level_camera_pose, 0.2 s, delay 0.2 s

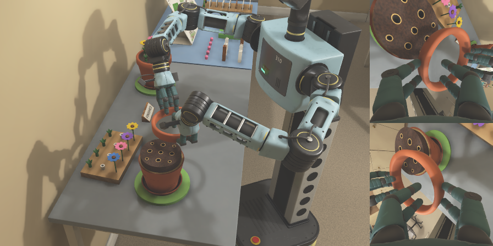R -52 813 1089, 19 84 -50, -29 54 79, 37, tips 18 -26 131, 19 27 131, -19 27 131, -19 -26 131. L -6 810 961, -18 84 52, -28 -55 79, 37, tips 19 26 131, 19 -27 131, -19 -27 131, -19 26 131. Base. Camera 1038, 0 63 78, 100 0 0
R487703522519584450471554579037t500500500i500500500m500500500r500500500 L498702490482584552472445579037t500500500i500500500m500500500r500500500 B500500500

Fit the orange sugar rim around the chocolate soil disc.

R478704505519584449471554579021t500501500i500494499m500495499 L489703473481584551472445579022i500504499m500506499
